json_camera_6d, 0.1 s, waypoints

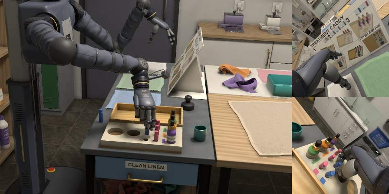R 7 104 1398, -5 95 30, 26 30 -92, 23, tips 15 28 124, 24 66 125, 6 66 125, -10 40 66, -21 39 59. L 80 -291 2018, -4 93 38, -99 -8 9, 96, tips 15 12 123, 21 -106 124, 4 -106 125, -13 -107 122, -28 -104 102. Base. Camera 689, 4 -93 -38
{"right": {"position": [0.007, 0.104, 1.398], "rotation": [0.964, -0.036, 0.265, 0.263, 0.299, -0.917], "gripper": 0.023, "thumb": [0.015, 0.028, 0.124], "index": [0.024, 0.066, 0.125], "middle": [0.006, 0.066, 0.125], "ring": [-0.010, 0.040, 0.066], "little": [-0.021, 0.039, 0.059]}, "left": {"position": [0.080, -0.291, 2.018], "rotation": [-0.113, 0.371, -0.922, -0.993, -0.077, 0.090], "gripper": 0.096, "thumb": [0.015, 0.012, 0.123], "index": [0.021, -0.106, 0.124], "middle": [0.004, -0.106, 0.125], "ring": [-0.013, -0.107, 0.122], "little": [-0.028, -0.104, 0.102]}, "base": [0.000, 0.000, 0.000]}

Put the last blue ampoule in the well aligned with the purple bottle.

{"right": {"position": [0.007, 0.096, 1.394], "rotation": [0.965, -0.044, 0.259, 0.260, 0.301, -0.918], "gripper": 0.023, "thumb": [0.015, 0.027, 0.124], "index": [0.024, 0.066, 0.125], "middle": [0.006, 0.066, 0.125], "ring": [-0.010, 0.040, 0.066], "little": [-0.021, 0.039, 0.059]}, "left": {"position": [0.081, -0.292, 2.017], "rotation": [-0.113, 0.371, -0.922, -0.993, -0.077, 0.090], "gripper": 0.096, "thumb": [0.015, 0.012, 0.123], "index": [0.021, -0.106, 0.124], "middle": [0.004, -0.106, 0.125], "ring": [-0.012, -0.107, 0.122], "little": [-0.028, -0.104, 0.102]}, "base": [0.000, 0.000, 0.000]}
